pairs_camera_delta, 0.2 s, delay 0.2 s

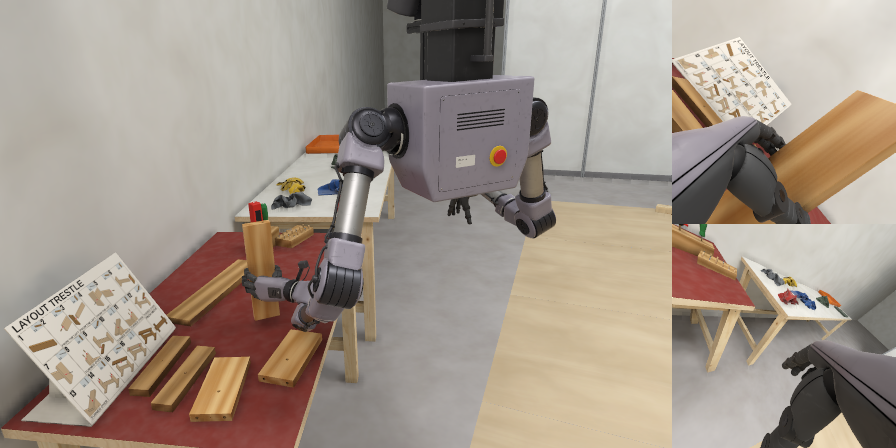R 482 -27 1819, 6 94 34, -35 -30 88, 96, tips 15 -12 123, 26 105 124, 5 106 125, -16 106 122, -40 102 103. L -226 143 1425, -35 -31 89, 94 -16 31, 74, tips 15 -1 126, 24 -89 126, 5 -90 125, -15 -90 122, -36 -86 109. Base. Camera 801, -6 -94 -34

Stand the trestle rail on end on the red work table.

R: position x=+0 y=+0 z=+0 | L: position x=+0 y=+18 z=+4 rotation rx=-0.2 ry=-0.5 rz=-0.7 grip=-15 thumb thumb_x=+4 thumb_y=-45 thumb_z=-5 index index_x=-2 index_y=+27 index_z=-3 middle middle_x=+0 middle_y=+15 middle_z=-2 ring ring_x=+1 ring_y=+8 ring_z=+0 little little_x=+0 little_y=-1 little_z=+0
